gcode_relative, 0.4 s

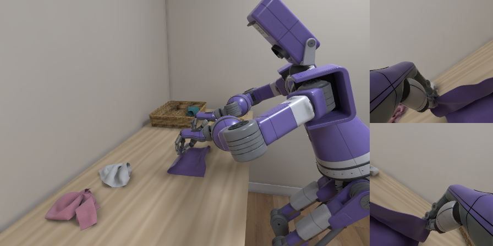R 542 -114 907, 50 -1 -87, 87 -1 50, 0, tips 14 43 125, 27 48 125, 5 52 126, -12 47 122. L 543 129 908, 50 0 -87, -87 1 -50, 0, tips 14 -41 125, 25 -47 125, 4 -48 125, -13 -47 122. Base. Camera 264 1041 1333, 26 -92 -30, -96 -27 -3

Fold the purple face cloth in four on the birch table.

T1 G91 G1 X-37.3 Y-0.1 Z-29.1 A0.0 B-7.4 C0.0 S0.0
T2 G91 G1 X-37.4 Y-0.4 Z-28.9 A-0.2 B-7.4 C-0.1 S0.0
